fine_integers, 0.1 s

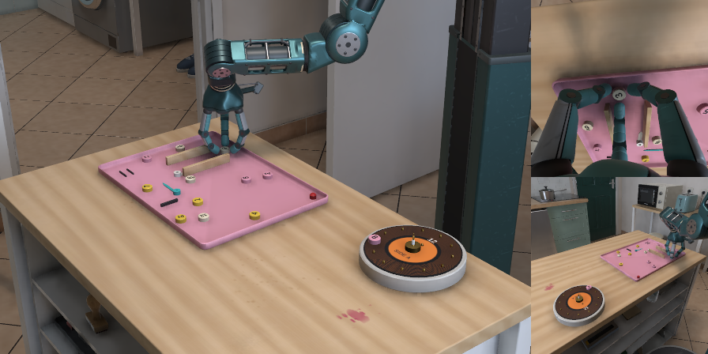R 466 -80 22, 0 0 -100, 16 99 0, 29, tips 0 -23 153, 19 11 153, -20 11 153. Base. Camera 684 1746 860, -15 -88 -45, -98 18 -2
46561,-8011,2221,2463,31296,-52,2869,0,-2282,15269,1933,1116,15287,-1975,1140,15264,0,0,0

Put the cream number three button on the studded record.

46565,-8010,1459,2474,31285,-49,1878,0,-1736,15268,1430,814,15286,-1474,840,15263,-3,0,2
